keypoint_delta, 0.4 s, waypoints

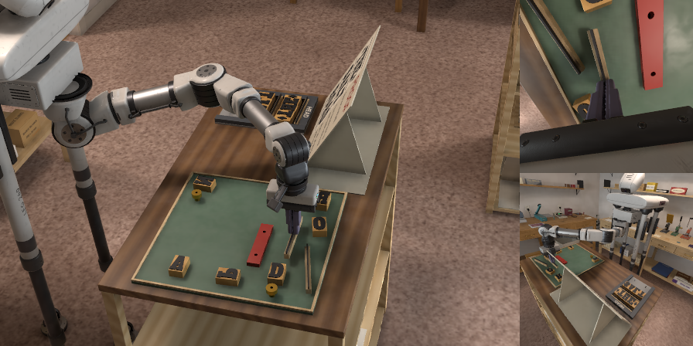R 23 1172 1296, 1 100 -1, -96 1 27, 2. Base. Camera 1226, -3 61 79, 100 5 0

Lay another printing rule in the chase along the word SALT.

R491469547495499501504499498
